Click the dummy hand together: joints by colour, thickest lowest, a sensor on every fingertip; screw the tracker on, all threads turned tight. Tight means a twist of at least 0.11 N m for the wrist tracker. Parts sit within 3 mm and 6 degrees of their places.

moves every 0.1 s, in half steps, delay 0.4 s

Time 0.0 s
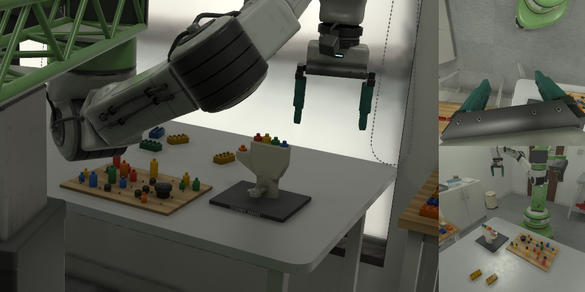C517 R547570529500600500401500516094e499535462

hold
R500496500
R500486500e500486500
R500472500e500472500
R500458500e500460500
R500450500e501456502
R500446500e500452503
R500456500e500456500
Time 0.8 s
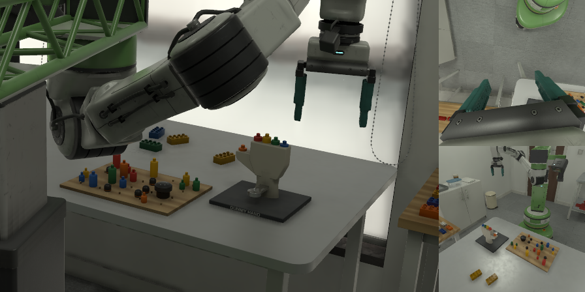C517 R547566529500600500401500516094e499532463

R500456500e500456500
R500456500e500456500
R500456500e500458500
R500460500e500460500
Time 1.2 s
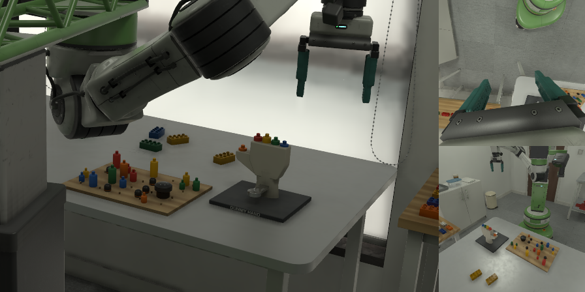C517 R547556529500600500401500516094e499522463

R500460500e500460500
R499460498e499460498
R499458498e500458500
R500458500e500458500
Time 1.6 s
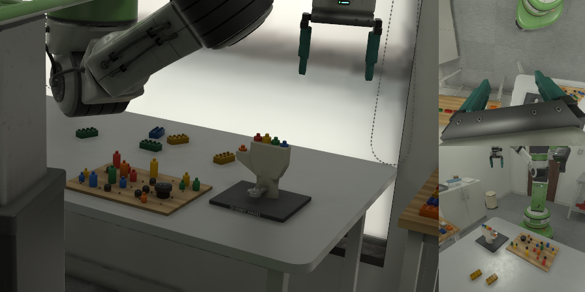C517 R547547529500600500401500516094e499513463

R500460500e500460500
R500468500e500464497
R500480500e500472497
hold
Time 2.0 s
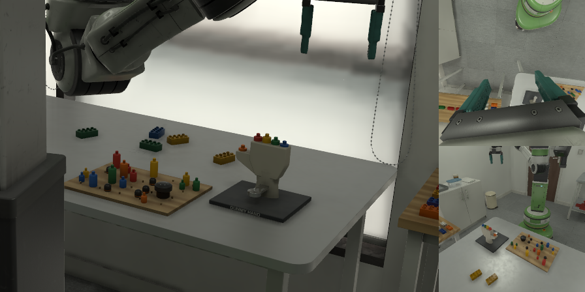C517 R547538529500600500401500516094e499505463

hold
hold
hold
hold
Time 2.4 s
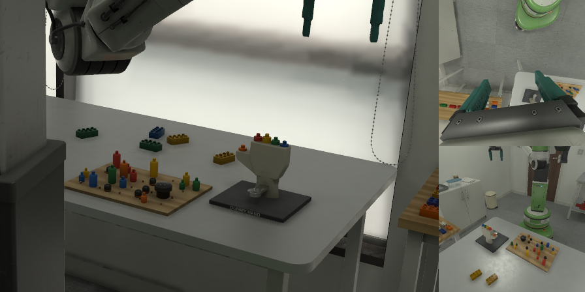C517 R547534529500600500401500516094e499499462

R490508516500494500500
R476520534500488500500
R463532556500482500500
R454540568500480500500
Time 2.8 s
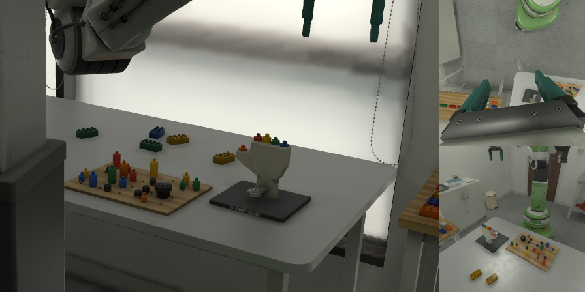C517 R547534529500600500401500516094e499499463

R447546578500476500500e533502525
R444550581500474500500e538500531
R441550583500472500500e545502540
R443552585501472502500e563524549
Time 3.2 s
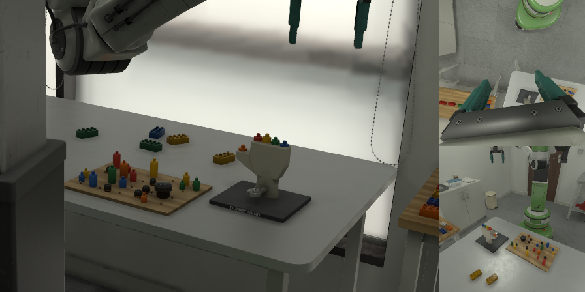C517 R540540539500600500400500505094e503501465

R443552585501472502500e575542558
R444550584503472500500
R443550585502474499500
R443550585500474500500
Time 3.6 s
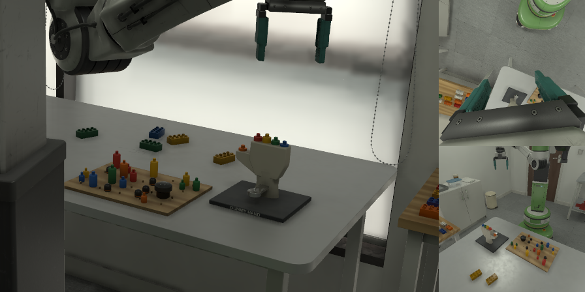C517 R529551557500600499401500485094e513502473

R443550585500472500500
R444550584501472502500
R444550584501472502500e543512607
R443552585500472500500e536510615
